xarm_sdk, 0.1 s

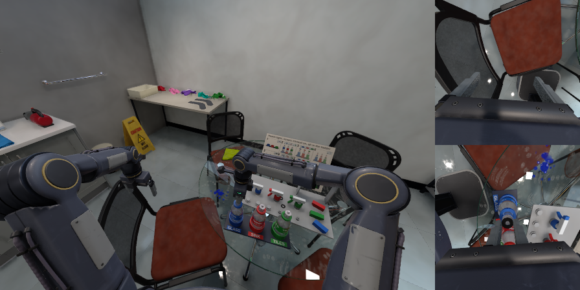R 461 -31 199, 0 0 -100, 99 -13 0, 23. L 445 422 182, 0 0 -100, 0 -100 0, 110. Base. Camera 60 13 759, 81 11 -57, 13 -99 0
right.set_servo_cartesian([461.4, -31.0, 199.2, 179.9, 0.0, 82.8])
right.set_gripper_position(177)
left.set_servo_cartesian([445.3, 421.8, 182.1, 179.9, 0.1, 0.0])
left.set_gripper_position(850)
base.move(0.0, 0.0, 0.0)

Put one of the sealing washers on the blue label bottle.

right.set_servo_cartesian([461.5, -31.5, 193.6, 179.9, 0.0, 82.8])
right.set_gripper_position(131)
